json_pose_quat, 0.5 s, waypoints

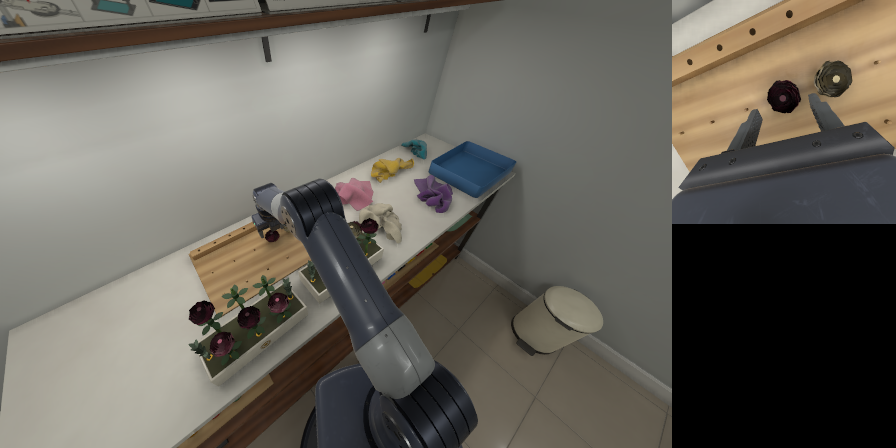R 670 316 83, 27 14 -95, 47 -88 1, 70. Base. Camera 22 146 774, 68 -8 -72, -11 -99 0
{"arm": {"position": [0.670, 0.316, 0.083], "rotation": [0.034, -0.959, -0.238, -0.150], "gripper": 0.070}, "base": [0.000, 0.000, 0.000]}

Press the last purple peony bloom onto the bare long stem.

{"arm": {"position": [0.675, 0.320, 0.063], "rotation": [0.034, -0.959, -0.237, -0.150]}}
